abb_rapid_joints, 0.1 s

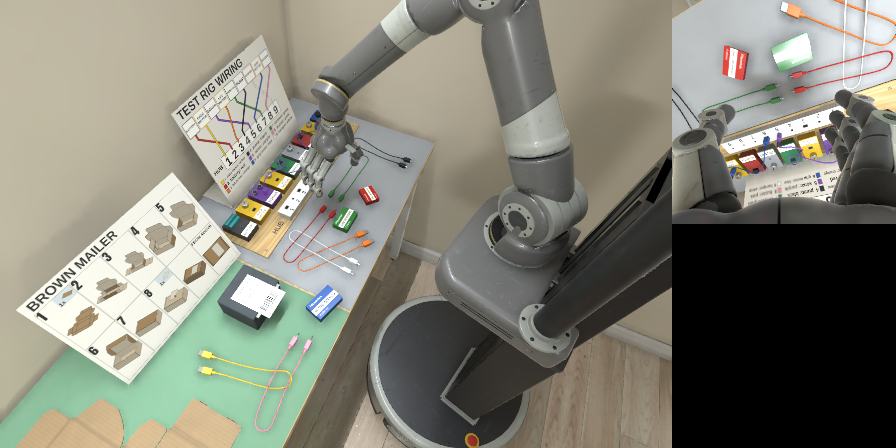R joints 18 32 23 111 -31 46 -75, 564 14 951, 0 1 -100, 18 98 1, 132, tips 0 -80 176, 30 75 178, 0 75 178, -30 75 178. Torso joints 812. Base. Camera 64 595 1777, 37 -44 -82, -76 -65 0
MoveAbsJ [17.8,32.4,23.2,111.4,-30.8,46.3,-75.0], vmax, fine, tool0;
g_MoveTo 131.6;
Set_thumb [0.0,-79.9,176.0];
Set_index [30.3,74.6,177.8];
Set_middle [0.0,74.9,178.1];
Set_ring [-30.3,75.2,178.0];
Set_torso [812.2];
Set_base [0.0,0.0,0.0];

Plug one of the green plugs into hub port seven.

MoveAbsJ [14.4,32.3,18.1,112.0,-27.4,44.0,-58.3], vmax, fine, tool0;
g_MoveTo 114.1;
Set_thumb [0.0,-73.8,176.2];
Set_index [30.3,61.6,177.8];
Set_middle [0.0,62.9,178.1];
Set_ring [-30.3,63.2,178.0];
Set_base [0.2,0.0,0.0];
